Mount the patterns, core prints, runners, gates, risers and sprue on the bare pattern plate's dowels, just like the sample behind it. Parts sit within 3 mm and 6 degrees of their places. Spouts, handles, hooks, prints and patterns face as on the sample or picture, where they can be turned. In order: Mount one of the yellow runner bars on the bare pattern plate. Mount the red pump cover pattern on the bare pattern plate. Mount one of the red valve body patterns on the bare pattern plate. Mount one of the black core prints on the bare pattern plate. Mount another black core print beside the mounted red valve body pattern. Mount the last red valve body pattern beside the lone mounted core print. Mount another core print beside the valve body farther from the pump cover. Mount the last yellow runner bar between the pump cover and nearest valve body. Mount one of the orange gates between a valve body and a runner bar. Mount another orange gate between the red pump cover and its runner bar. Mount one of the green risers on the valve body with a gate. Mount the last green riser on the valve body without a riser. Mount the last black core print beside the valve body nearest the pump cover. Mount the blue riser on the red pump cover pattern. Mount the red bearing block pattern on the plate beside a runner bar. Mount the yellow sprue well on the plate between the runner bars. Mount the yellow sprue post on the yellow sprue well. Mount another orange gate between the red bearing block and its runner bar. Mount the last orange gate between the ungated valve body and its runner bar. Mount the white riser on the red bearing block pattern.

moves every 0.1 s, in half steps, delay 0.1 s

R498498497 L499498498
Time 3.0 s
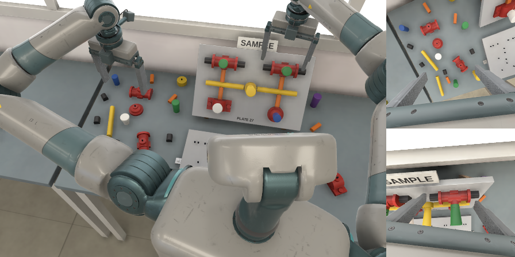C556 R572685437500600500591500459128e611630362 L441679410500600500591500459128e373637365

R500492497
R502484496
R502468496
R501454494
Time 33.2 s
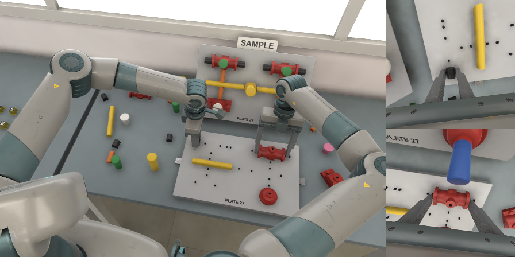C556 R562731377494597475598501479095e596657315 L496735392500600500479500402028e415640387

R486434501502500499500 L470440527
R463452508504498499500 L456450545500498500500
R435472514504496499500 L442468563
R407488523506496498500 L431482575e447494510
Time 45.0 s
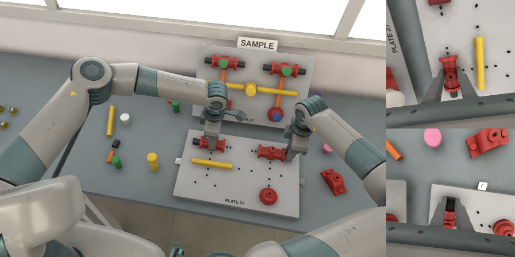C556 R577738375500600501479500402022e605658295 L511736389500600500480501402035e430643381

hold
hold
R499502498500500500510 L496506498500500500510
R499502498500500500506 L496506498500500500507
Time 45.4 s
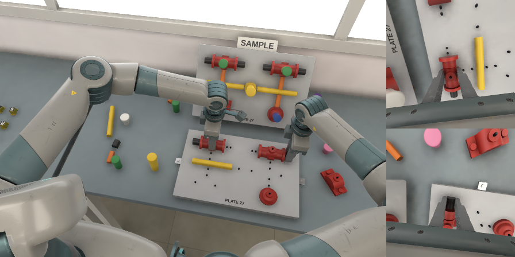C556 R577738375500600500479500402026e605658295 L511736389500600501480501402044e430643382

hold
R497500500
R497494500 L497498500
R497482500 L497488500
R497460500 L493474500
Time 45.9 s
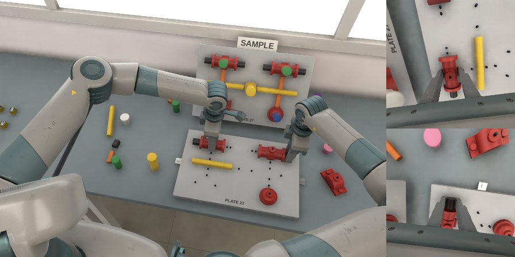C556 R577738375500600500479500402028e605658295 L511736389500600500480500402042e429642382

R498436497 L487460502502502499500
R486418498500502500500 L471456504502506499500
R470408503501506502500 L453464510500510500500
R446406511500512503500e492466529 L433476521500512500500e442480519
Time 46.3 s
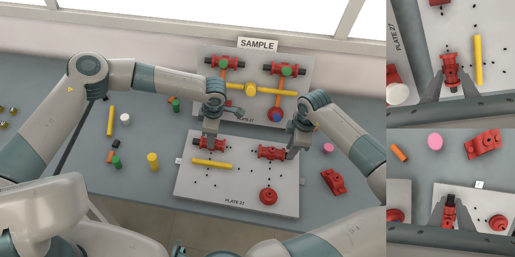C556 R576728375500600501478501402028e606654295 L508730389501600501478501403042e425638383

R419412519501518504500 L416488528500516500500e427486523
R394424522501522504500 L402496533500518500500e415490524
R380438523501526504500 L396498535500520500500e407494523
R371456525501528504500 L395498537500520500500e407498520
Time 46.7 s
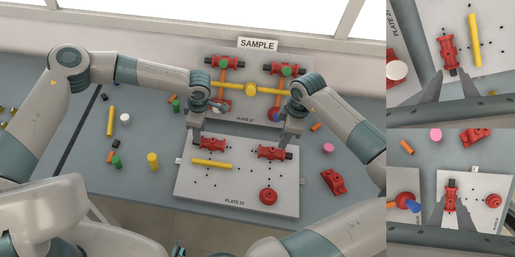C556 R563714378497600502468501405028e603649303 L494728394501600501469501405042e410635387

R368474527502530506500 L396498538498520501500e406498515
R363488528502532506500 L397498540498520501500
R363496531503532508500 L397498543498520501500
R362498529502532506500 L398498544501520502500
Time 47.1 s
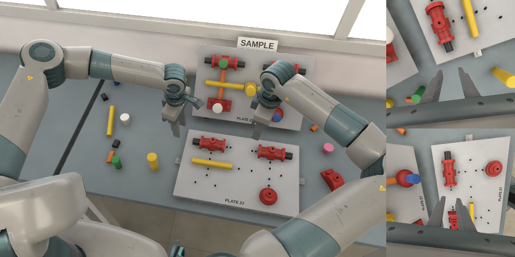C556 R540709383495600503452500412028e596649316 L477728401501600500458501409042e394635390

R362498529504530505500 L399500546501520502500e418500501
R362498529504530505505 L400498547500520500495
R363498528505530506500 L402498549500520500500
R363498528505532506500 L401498552500520500500
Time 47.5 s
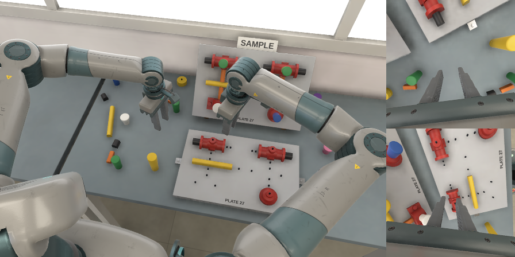C556 R517710388493600506437500423033e585650331 L460728409501600500447501415037e379635389

R363498528506532505500e420500580 L402498553501520502500
R362498529506530505500 L404498555501520502500e437508492
R363496531505530504500 L405498557500520500500e437504490
R363496528505530504500 L406496558500520500500
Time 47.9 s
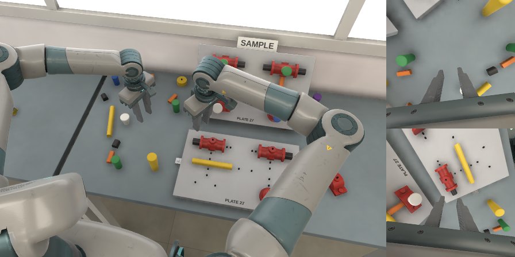C556 R494710393492599510424500435033e570649345 L444728419500600501437501422037e366635388

R363498528506532505500 L407500560500520500500
R363498528506532505500 L410498560501520502500
R364498529506530505500 L411498562501520502500
R366498528505530504500 L412498563501520502500e468510491
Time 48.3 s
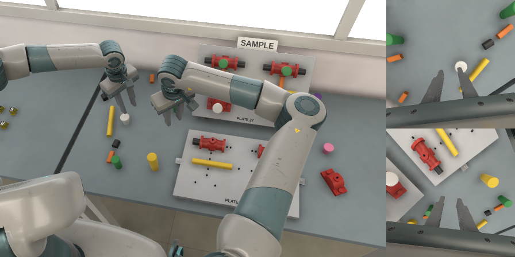C556 R471709398492599514413500451033e552650356 L428728429501600500428500430037e357637386

R366498528507530502500 L414498565500520500500e475510494
R366502528507530502500 L416496565500520500500
R368508527508530504500 L418496567501520502500
R372524526508530504500 L422500563501518502500
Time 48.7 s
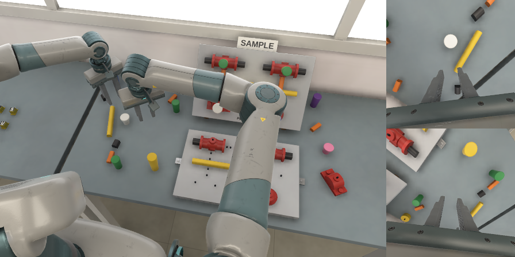C556 R448710404494598518406500467033e530650364 L414728440501600500421500439037e352639384

R376540525507528502500 L435506556501516502500
R382558523507528502500 L448514544501514502500
R387570523507526502500 L464524532503510500500
R400576520507524502500 L479530518
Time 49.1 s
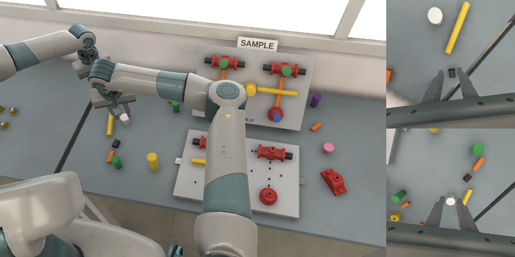C556 R427717408496597522401500483033e508655366 L402730450500600500415500447037e351642384

R418578517506518501500 L492532509e514520505
R441572512506514501500 L497522502
R468558507 L502510499
R488538501
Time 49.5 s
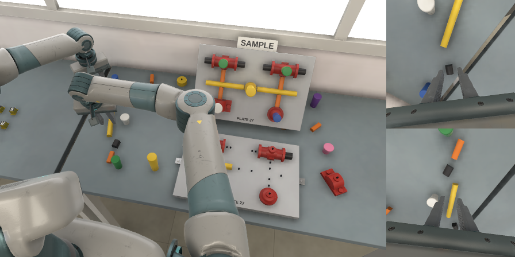C556 R413730411499597525400500494033e493662365 L400735452500600500414500448037e352644384

hold
R500506497 L502498496
hold
hold
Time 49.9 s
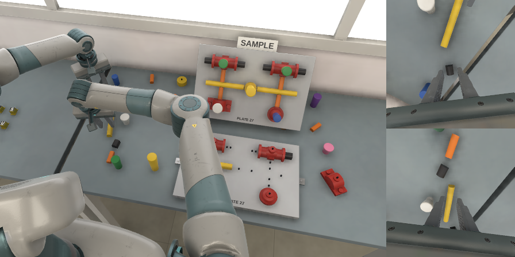C556 R412734411498597526400500495033e493663365 L400735452500600501414500448037e352644384

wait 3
L503496498
L505496496
L506496495
hold
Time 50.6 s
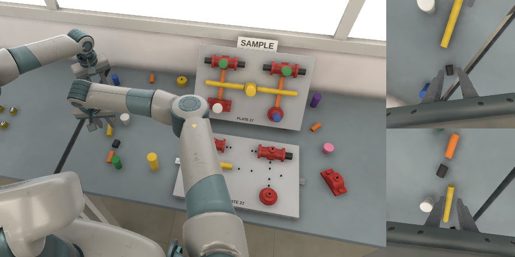C556 R412734411498597526400500495033e493663365 L401735452500600501415500448037e352644384

hold
hold
R504510499 L502508499
R507520500 L504518499498500501500
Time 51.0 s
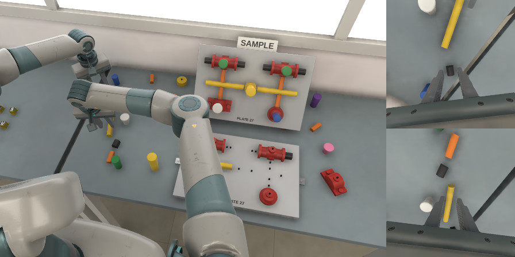C556 R412734412498597526400500495033e493664365 L401735452500600501414501448037e352645384

R507530500 L503530498
R507532500500502500500 L503532498
R503530498 L500528497
R502522496 L500520497
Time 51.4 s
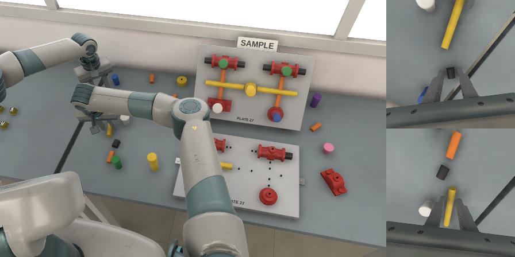C556 R413740412499597526400500496033e493667364 L401741452500600500415500448037e354648385

R500512497502500499500 L500512497
hold
hold
R503498498500500500467 L502496499500502500463
